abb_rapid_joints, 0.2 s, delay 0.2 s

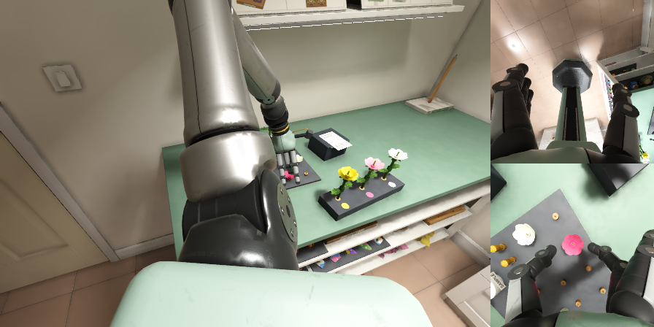R joints -26 131 -93 105 9 29 6, -63 -698 80, -35 4 -93, 8 100 1, 49, tips 0 -35 145, 23 102 129, 0 33 147, -23 98 133. L joints 137 13 -114 99 -71 43 -96, 484 33 294, 0 0 -100, 0 -100 0, 126, tips 0 76 145, 23 -74 147, 0 -74 147, -23 -74 147. Torso joints 629. Base. Head -86 41. Camera 59 -87 605, 5 -75 -65, -100 -7 0
T_ROB_R: MoveAbsJ [-26.4,131.3,-93.2,104.8,9.2,28.6,6.2], vmax, fine, tool0;
T_ROB_R: g_MoveTo 49.4;
T_ROB_R: Set_thumb [0.0,-34.5,145.1];
T_ROB_R: Set_index [23.0,102.4,129.5];
T_ROB_R: Set_middle [0.0,32.6,146.6];
T_ROB_R: Set_ring [-23.0,98.4,132.8];
T_ROB_L: MoveAbsJ [137.2,12.6,-114.1,98.7,-70.8,43.5,-96.3], vmax, fine, tool0;
T_ROB_L: g_MoveTo 126.1;
T_ROB_L: Set_thumb [0.0,75.7,144.9];
T_ROB_L: Set_index [23.0,-74.0,146.6];
T_ROB_L: Set_middle [0.0,-74.0,146.6];
T_ROB_L: Set_ring [-23.0,-74.0,146.6];
Set_torso [629.4];
Set_base [0.0,0.0,0.0];
Set_head [-85.8,40.7];

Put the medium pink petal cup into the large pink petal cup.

T_ROB_R: MoveAbsJ [-26.5,130.5,-92.6,104.7,8.8,27.8,6.4], vmax, fine, tool0;
T_ROB_R: g_MoveTo 49.5;
T_ROB_R: Set_thumb [0.0,-35.3,145.2];
T_ROB_R: Set_index [23.0,102.0,129.6];
T_ROB_R: Set_ring [-23.0,102.1,129.2];
T_ROB_L: MoveAbsJ [137.2,12.5,-114.1,98.7,-70.8,43.5,-96.3], vmax, fine, tool0;
Set_base [0.1,0.0,0.0];
